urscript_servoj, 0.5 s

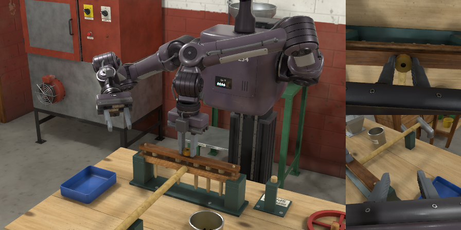R joints -2 60 19 126 -58 3 -108, 502 -218 1053, 63 64 -44, 71 -70 0, 48. L joints 124 9 -114 92 -71 33 -10, 472 1 1009, 0 0 -100, 3 100 0, 27. Torso joints 689. Base. Camera 1561 557 1631, -81 -45 -38, -49 87 0
servoj([-0.0387, 1.0474, 0.3265, 2.1972, -1.0153, 0.0506, -1.8933]) # right
rq_move(144) # right
servoj([2.1585, 0.1532, -1.9870, 1.6025, -1.2328, 0.5721, -0.1730]) # left
rq_move(193) # left
set_torso([0.689])
set_base([0.000, 0.000, 0.0000])

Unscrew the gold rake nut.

servoj([-0.0402, 1.0466, 0.3268, 2.1967, -1.0149, 0.0505, -1.8953]) # right
servoj([2.1635, 0.1430, -1.9941, 1.5971, -1.2345, 0.5763, 0.9261]) # left
rq_move(255) # left
set_base([0.000, 0.000, -0.0001])
